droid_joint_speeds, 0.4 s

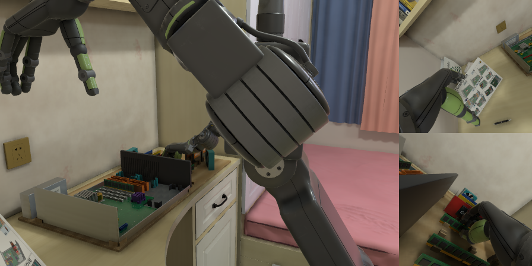R joints 65 74 -120 102 -35 -46 134, 453 -421 41, 42 -7 -91, 89 -17 42, 8, tips 15 35 124, 24 58 126, 6 58 126, -10 40 66, -21 39 59. L joints 88 104 -40 120 104 -95 21, 284 428 474, 0 -2 -100, -100 0 0, 96, tips 15 12 123, 21 -106 124, 4 -106 125, -13 -107 122, -28 -104 102. Torso joints 459. Base. Camera -54 852 531, 27 -93 -25, -96 -28 -1

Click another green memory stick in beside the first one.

[0.00, 0.00, 0.00, 0.00, 0.00, 0.00, 0.00, 1.00, 0.000, 0.013, 0.002, 0.000, -0.015, 0.000, 0.000, -0.016, 0.000, 0.000, 0.000, 0.000, 0.000, 0.000, 0.000, 0.00, 0.00, 0.00, 0.00, 0.00, 0.00, 0.00, 0.00, 0.000, 0.000, 0.000, 0.000, 0.000, 0.000, 0.000, 0.000, 0.000, 0.000, 0.000, 0.000, 0.000, 0.000, 0.000, 0.000, 0.000, 0.000, 0.000]
